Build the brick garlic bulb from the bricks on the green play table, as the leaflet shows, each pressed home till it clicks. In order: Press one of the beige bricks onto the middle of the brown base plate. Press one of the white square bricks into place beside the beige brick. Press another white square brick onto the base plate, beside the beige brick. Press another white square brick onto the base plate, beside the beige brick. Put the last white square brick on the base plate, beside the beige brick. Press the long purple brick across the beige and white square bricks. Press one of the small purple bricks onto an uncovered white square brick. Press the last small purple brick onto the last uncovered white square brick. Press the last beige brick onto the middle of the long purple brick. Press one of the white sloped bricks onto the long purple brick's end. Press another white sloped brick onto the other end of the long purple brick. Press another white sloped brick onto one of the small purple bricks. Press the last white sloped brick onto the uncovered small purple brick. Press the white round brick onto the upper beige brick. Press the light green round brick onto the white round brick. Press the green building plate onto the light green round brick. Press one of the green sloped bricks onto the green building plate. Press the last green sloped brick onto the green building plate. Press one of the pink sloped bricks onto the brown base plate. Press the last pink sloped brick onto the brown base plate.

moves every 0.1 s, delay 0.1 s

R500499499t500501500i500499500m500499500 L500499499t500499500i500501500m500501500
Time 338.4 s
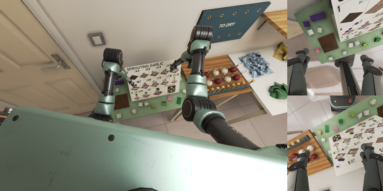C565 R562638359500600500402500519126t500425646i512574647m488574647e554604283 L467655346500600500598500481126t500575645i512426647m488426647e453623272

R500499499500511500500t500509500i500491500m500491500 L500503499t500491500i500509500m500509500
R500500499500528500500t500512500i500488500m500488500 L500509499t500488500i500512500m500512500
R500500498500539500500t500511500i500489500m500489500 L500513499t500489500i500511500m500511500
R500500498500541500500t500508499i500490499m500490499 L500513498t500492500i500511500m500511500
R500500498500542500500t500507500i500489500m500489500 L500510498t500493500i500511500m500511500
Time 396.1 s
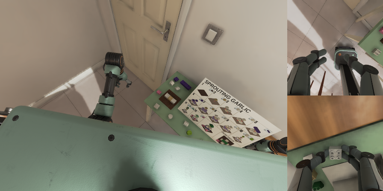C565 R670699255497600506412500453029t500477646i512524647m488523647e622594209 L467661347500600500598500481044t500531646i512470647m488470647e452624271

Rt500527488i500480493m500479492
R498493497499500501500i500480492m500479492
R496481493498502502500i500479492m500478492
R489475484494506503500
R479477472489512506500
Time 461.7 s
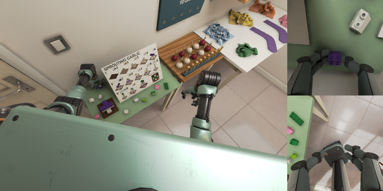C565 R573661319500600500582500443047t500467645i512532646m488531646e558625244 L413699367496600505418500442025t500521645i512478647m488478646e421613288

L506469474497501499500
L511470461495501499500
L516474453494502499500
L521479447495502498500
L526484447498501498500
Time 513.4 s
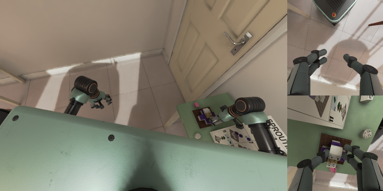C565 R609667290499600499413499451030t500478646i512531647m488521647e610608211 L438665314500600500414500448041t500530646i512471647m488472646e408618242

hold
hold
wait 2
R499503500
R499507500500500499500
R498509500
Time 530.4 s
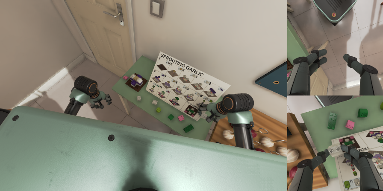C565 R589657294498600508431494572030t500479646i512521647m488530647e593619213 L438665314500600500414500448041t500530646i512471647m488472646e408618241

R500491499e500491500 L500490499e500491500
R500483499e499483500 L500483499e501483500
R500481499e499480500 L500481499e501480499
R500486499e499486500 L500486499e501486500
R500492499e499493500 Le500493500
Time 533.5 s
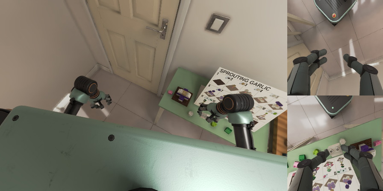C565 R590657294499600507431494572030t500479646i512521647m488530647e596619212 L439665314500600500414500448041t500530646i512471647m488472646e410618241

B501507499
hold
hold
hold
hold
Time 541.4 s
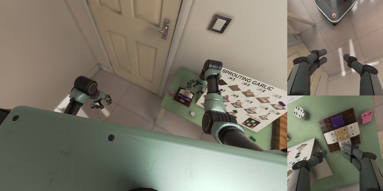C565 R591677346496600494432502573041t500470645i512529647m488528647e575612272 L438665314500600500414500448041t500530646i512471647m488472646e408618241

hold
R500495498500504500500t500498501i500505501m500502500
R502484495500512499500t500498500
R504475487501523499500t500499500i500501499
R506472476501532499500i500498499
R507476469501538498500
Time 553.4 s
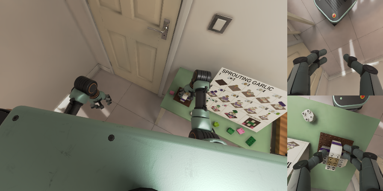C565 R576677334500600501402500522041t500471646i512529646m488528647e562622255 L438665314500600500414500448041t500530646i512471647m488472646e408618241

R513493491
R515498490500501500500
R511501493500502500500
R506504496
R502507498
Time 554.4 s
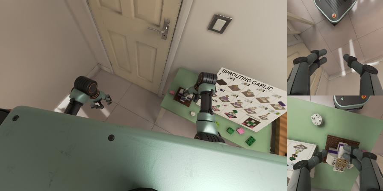C565 R582677331500600502403499524040t500471646i512528646m488526645e567623252 L438665314500600500414500448041t500530646i512471647m488472646e408618242

R502507498m500503502
R502504498
R502500498m500504503
R502498499
R501499499
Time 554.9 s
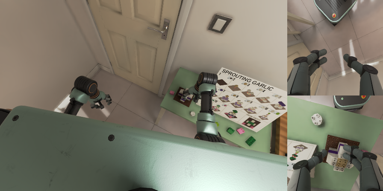C565 R582677330499600501403499524040t500471646i512528646m488528646e567623252 L438665314500600500414500448041t500530646i512471647m488472646e408618241

hold
Rm500502501
hold
R500500499499500500500
hold
hold
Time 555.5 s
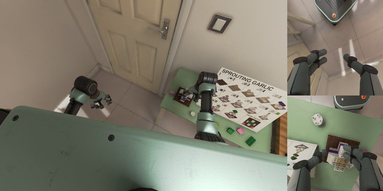C565 R582677330500600500403500525041t500471646i512528646m488528647e567623252 L438665314500600500414500448041t500530646i512471647m488472646e408618241

R500491493t500498499i500502500m500504500
R502484485500503500500m500505500
R507491473500511500500m500502499
R512506463500519500500m500499499
R515514459500523500500
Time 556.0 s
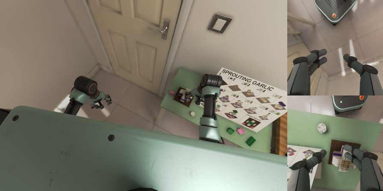C565 R584674322500600500406500535045t500469645i512530647m488532647e568625246 L438665314500600500414500448041t500530646i512471647m488472646e408618241

R515515461500523500500
R512516469500517500500
R507515478500510500500
R503509489500505500500
hold
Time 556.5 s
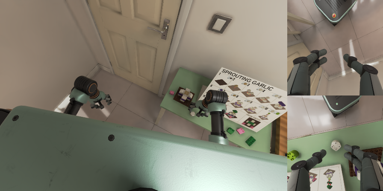C565 R589682306500600500421500562045t500469645i512530647m488531647e575626228 L438665314500600500414500448041t500530646i512471647m488472646e408618241

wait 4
R500499499
hold
hold
R499503499
R497507500
R498511500
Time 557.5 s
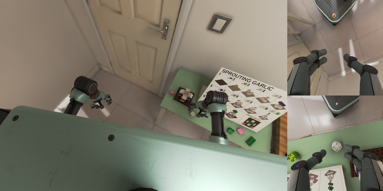C565 R589683306500600500422500562045t500469645i512530647m488531647e576626227 L438665314500600500414500448041t500530646i512471647m488472646e408618241

R500513500
R500513499
R500512499
R500509499
R500505499
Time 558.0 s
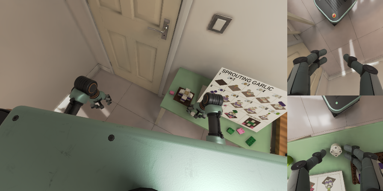C565 R589690306500600500422500562045t500469645i512530647m488531647e574626228 L438665314500600500414500448041t500530646i512471647m488472646e408618241

R500502499
hold
hold
Rt500503500i500496500m500496500
Rt500504500i500495500m500495500
Rt500504500m500495500
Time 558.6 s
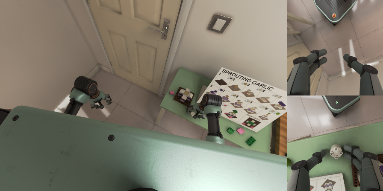C565 R589691306500600500422500562042t500470645i512529646m488529647e574626228 L438665314500600500414500448041t500530646i512471647m488472646e408618241

Rt500504500i500495500m500495500
Rt500504500i500495500m500495500
Rt500504500i500495500m500495500
Rt500504500i500495500m500495500
Rt500504500i500495500m500495500
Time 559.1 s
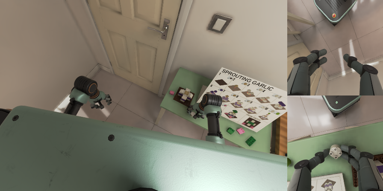C565 R589691306500600500422500562029t500476645i512521646m488522647e574626228 L438665314500600500414500448041t500530646i512471647m488472646e408618241

Rt500501500i500495500m500495500
Rt500504499i500497499m500497499
Rt500514495i500490496m500490496
Rt500524490i500484493m500483493
R500498499t500526488i500481492m500481492
R499489500500501500500m500481492
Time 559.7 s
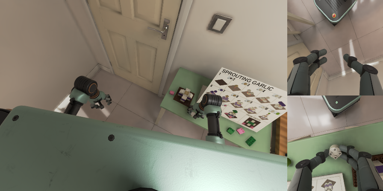C565 R589691306500600500422500562022t500479645i512518646m488519646e574626228 L438665314500600500414500448041t500530646i512471647m488472646e408618241

R499478502500502500500m500480492
R497469509501507500500i500481492
R494465516501514500500
R491465528501521501500
R489468539501525501500
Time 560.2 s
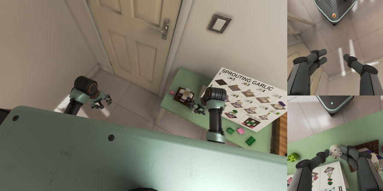C565 R587677312500600501432499573022t500479644i512518646m488519646e573626231 L438665314500600500414500448041t500530646i512471647m488472646e408618242

R489474545501526501500
R489481546501525501500
R490488543500522500500
R491497536500516500500
R494506526501509500500
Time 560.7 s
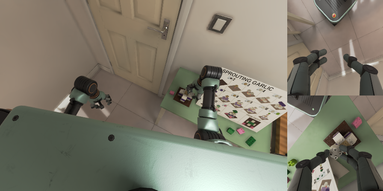C565 R581667335500600502470498595022t500479644i512518646m488519646e567622254 L438665314500600500414500448041t500530646i512471647m488472646e408618241

R496512515
R498509506500501500500
hold
R501500499501500500500
hold
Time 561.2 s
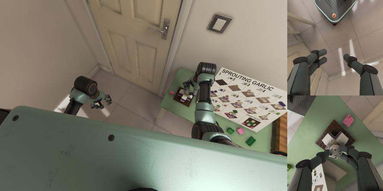C565 R579671341500600502475498597022t500479644i512518646m488519646e565619262 L438665314500600500414500448041t500530646i512471647m488472646e408618241

hold
R500499499
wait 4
R500502500
R500506501501501501500
R500506501
R500504500
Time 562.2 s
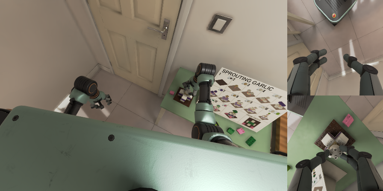C565 R579673341499600503476497597022t500479644i512518646m488519646e566620261 L438665314500600500414500448041t500530646i512471647m488472646e408618241

R500503499
R500503499
hold
hold
hold
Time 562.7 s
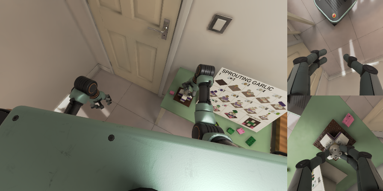C565 R579675342499600504476496597022t500479644i512518646m488519646e566620261 L438665314500600500414500448041t500530646i512471647m488472646e408618241

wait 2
R500505499
R500509499
R500512499
R500512499
R501512499
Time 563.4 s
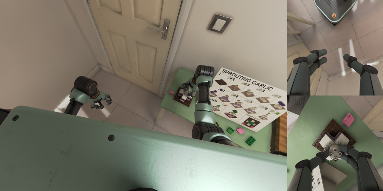C564 R580676343499600504476496597022t500479644i512517645m488518646e566620263 L438665314500600500414500448041t500530646i512471647m488472646e408618242

hold
hold
R501511498
R501506498
R501500498
R500500499
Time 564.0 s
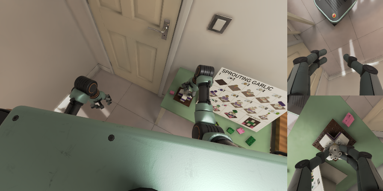C565 R580676342499600504476496597022t500479644i512517645m488518645e566620262 L438665314500600500414500448041t500530646i512471647m488472646e408618242

R500500499
hold
hold
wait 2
Rt500513496i500490497m500490497
Rt500501500i500499500m500499500
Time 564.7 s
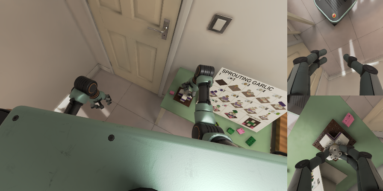C565 R579675342499600504476496597023t500478644i512518646m488519646e566620261 L438665314500600500414500448041t500530646i512471647m488472646e408618241

Rt500499500i500501500m500501500
Rt500498500i500502500m500502500
Rt500497500i500503500m500503500
Rt500494500i500508500m500508500
Rt500493501i500510500m500509500
Rt500496501i500507500m500507500
hold
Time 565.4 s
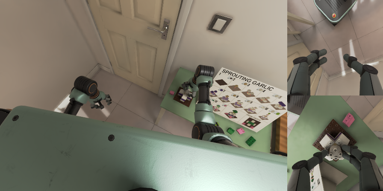C565 R579676342499600503476496597039t500471645i512527646m488527646e566620261 L438665314500600500414500448041t500530646i512471647m488472646e408618241

Rm500501500
R501493498
R503482497
R509475491
R518473482501500500500
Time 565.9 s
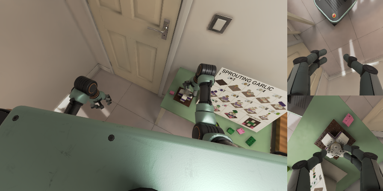C565 R580671341499600504476496597042t500470645i512529646m488529646e566620261 L438665314500600500414500448041t500530646i512471647m488472646e408618241

R528481471501503499500
R536492461500509499500
R539503456500515499500
R538510455500519500500
R537515454499522500500
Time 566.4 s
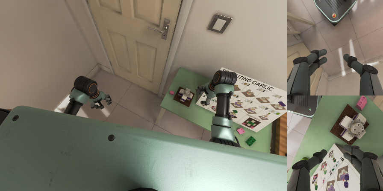C565 R597666323502600505492495600042t500470645i512529646m488529646e579623246 L438665314500600500414500448041t500530646i512471647m488472646e407618241

R535518454499524501500
R534519454498524501500
R533518456498523502500
R530517459498520502500
R526515464499516501500
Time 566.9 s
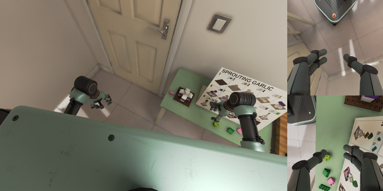C565 R615676299501600501534498594042t500470645i512529646m488529646e601616222 L438665314500600500414500448041t500530646i512471647m488472646e407618241

R521514470499512500500
R515513478499508500500
R510510485500505500500
R504505493500502500500
hold
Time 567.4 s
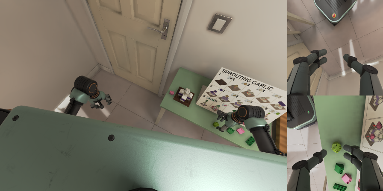C565 R624683287500600500550500587042t500470645i512529646m488529646e611607211 L438665314500600500414500448041t500530646i512471647m488472646e407618242

hold
hold
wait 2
R499499500
R498499500
hold
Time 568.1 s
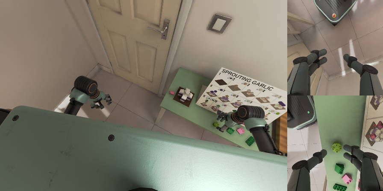C565 R624683287500600500549500587042t500470645i512529646m488529646e611607211 L438665314500600500414500448041t500530646i512471647m488472646e407618241

hold
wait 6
R501502499500499500500
R503506500500498500500
R502510500
R501513500
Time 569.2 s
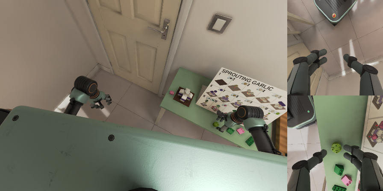C565 R624685288500600500548500588042t500470645i512529646m488529646e610608212 L438665314500600500414500448041t500530646i512471647m488472646e408618241

R500513499
R499511499
R499509499
R500505500
R500502500
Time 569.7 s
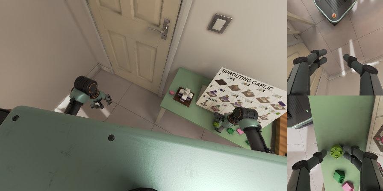C565 R624692287500600499548500588042t500470645i512529646m488529646e606612213 L438665314500600500414500448041t500530646i512471647m488472646e408618241

hold
R499499499
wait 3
Rt500505500i500496500m500496500
hold
Rm500496500
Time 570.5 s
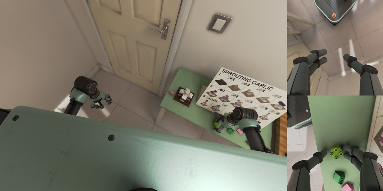C565 R624692288500600500548500588040t500471645i512528646m488529646e606612214 L438665314500600500414500448041t500530646i512471647m488472646e408618241

Rt500505500i500496500m500496500
Rm500496500
Rt500504500i500496500m500496500
Rt500504500i500496500m500496500
Rt500502500m500496500
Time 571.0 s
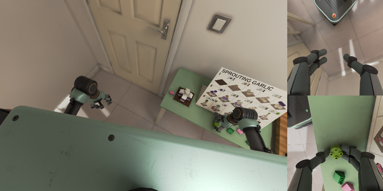C565 R624692288500600500548500588027t500478645i512523646m488522646e606612214 L438665314500600500414500448041t500530646i512471647m488472646e408618241

Rt500501500i500501500m500500501
Rt500510496i500493498m500493498
Rt500520492i500486496m500486495
Rt500526488i500480493m500480492
R498494501t500524489
R496484504500499500500t500524488i500479492m500479492
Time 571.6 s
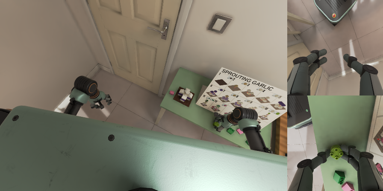C565 R624692288500600500548500588022t500482645i512521646m488521646e606612214 L438665314500600500414500448041t500530646i512471647m488472646e407618241

R491477512500497500500
R484475521500493500500t500524489
R477475530501489500500
R471475538501485499500
R468477541500483499500
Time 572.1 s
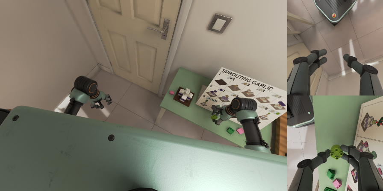C565 R616680299500600501536499593022t500482644i512521646m488521646e604614219 L438665314500600500414500448041t500530646i512471647m488472646e407618242

R466477542500481500500
R465477541501480500500
R464479540501480499500
R463482540500481499500
R464487539500483500500
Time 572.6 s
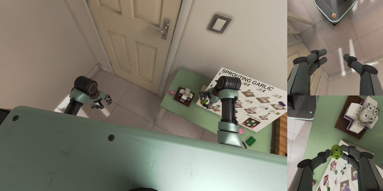C565 R598669321501600502501498600022t500482644i512521646m488521646e585622241 L438665314500600500414500448041t500530646i512471647m488472646e408618241

R464491538501484501500
R468495533501487500500
R474499526501490500500
R480503520501493500500
R487504512500496500500
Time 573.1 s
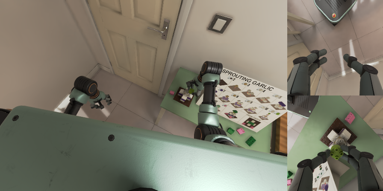C565 R582666339500600502477498597022t500482644i512521646m488521646e568620259 L438665314500600500414500448041t500530646i512471647m488472646e408618241

R495502505
R499500500501499500500
hold
hold
hold
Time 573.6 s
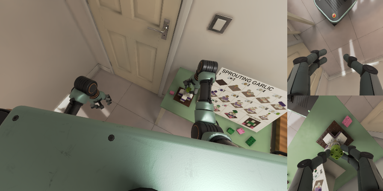C565 R579667341500600503474497597022t500482644i512521646m488521646e565619262 L438665314500600500414500448041t500530646i512471647m488472646e408618241

hold
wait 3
R502503499500501501500
R504507499
R503507499500500501500
R501504499
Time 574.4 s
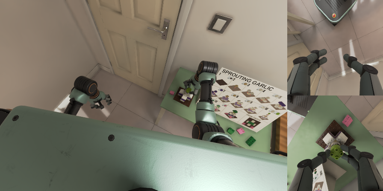C565 R580669341499600503475497597022t500482644i512521646m488521646e566619262 L438665314500600500414500448041t500530646i512471647m488472646e408618241

R500503499
R500503499
hold
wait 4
R501500500t500523490
R502501500500499500500
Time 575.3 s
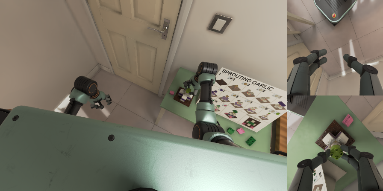C565 R580671341499600503475497597022t500482644i512521646m488521646e566619262 L438665314500600500414500448041t500530646i512471647m488472646e408618241

hold
R501501500
Ri500478491m500483493
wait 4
R499500499
R498501499
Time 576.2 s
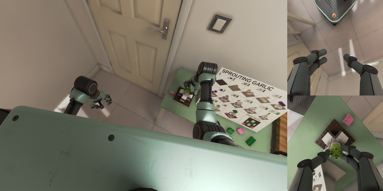C565 R580671342499600502474497596021t500481645i512521646m488518645e567619262 L438665314500600500414500448041t500530646i512471647m488472646e408618241

hold
hold
R499501499
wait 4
R498501499
R497501499
hold
Rt500524489m500484494
